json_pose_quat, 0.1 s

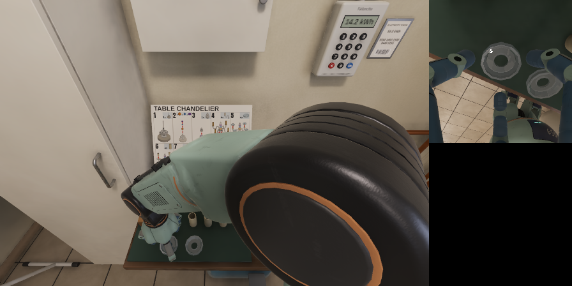R 279 355 49, 0 0 -100, 0 -100 0, 66, tips 0 -41 146, 35 21 146, -36 20 147. Base. Head 0 41. Camera 60 210 636, 75 0 -66, 0 -100 0
{"arm": {"position": [0.279, 0.355, 0.049], "rotation": [0.000, 1.000, 0.001, 0.000], "gripper": 0.066, "thumb": [0.000, -0.041, 0.146], "index": [0.035, 0.021, 0.146], "middle": [-0.036, 0.020, 0.147]}, "base": [0.000, 0.000, 0.000], "head": [0.000, 0.716]}

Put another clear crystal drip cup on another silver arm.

{"arm": {"position": [0.279, 0.354, 0.035], "rotation": [0.000, 1.000, 0.001, -0.001], "gripper": 0.067, "thumb": [0.000, -0.040, 0.146], "index": [0.035, 0.020, 0.146]}}
